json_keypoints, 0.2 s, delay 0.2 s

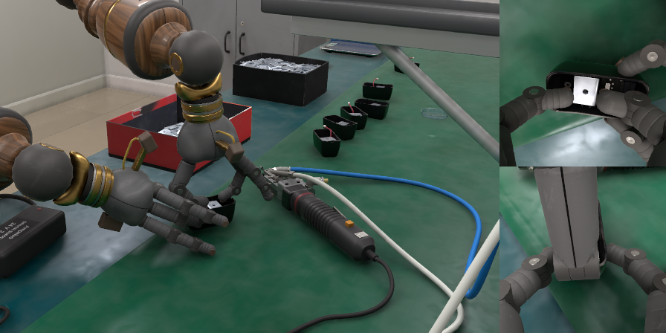R 674 23 30, 47 77 -44, 85 -52 0, 35, tips 0 -28 145, 23 85 142, 0 25 146, -23 84 142. L 695 57 34, 8 9 -99, -52 -85 -12, 17, tips 0 20 129, 23 -83 143, 0 -15 131, -23 -91 138. Camera 1151 -625 447, -46 80 -39, 86 51 3
{"right": {"points": [617.9, -69.6, 82.7, 650.4, 36.8, 29.9, 697.4, 8.2, 29.9], "thumb": [0.0, -27.7, 144.7], "index": [23.0, 84.5, 141.9], "middle": [0.0, 25.1, 146.3], "ring": [-23.0, 84.3, 142.1]}, "left": {"points": [685.7, 45.3, 153.0, 685.3, 40.9, 31.7, 704.6, 72.5, 36.2], "thumb": [0.0, 20.1, 129.0], "index": [23.0, -82.6, 142.8], "middle": [0.0, -14.9, 130.5], "ring": [-23.0, -91.4, 138.3]}}

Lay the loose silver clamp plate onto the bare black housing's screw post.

{"right": {"points": [618.0, -69.3, 82.8, 657.0, 33.2, 30.1, 691.0, 12.5, 30.0], "thumb": [0.0, -23.1, 143.5], "index": [23.0, 84.8, 141.5], "middle": [0.0, 17.4, 144.3], "ring": [-23.0, 85.0, 141.3]}, "left": {"points": [685.4, 44.9, 163.3, 684.6, 39.9, 41.8, 704.6, 72.8, 46.5], "thumb": [0.0, 19.1, 129.5], "index": [23.0, -89.6, 138.8], "middle": [0.0, -16.9, 130.5], "ring": [-23.0, -95.4, 135.3]}}
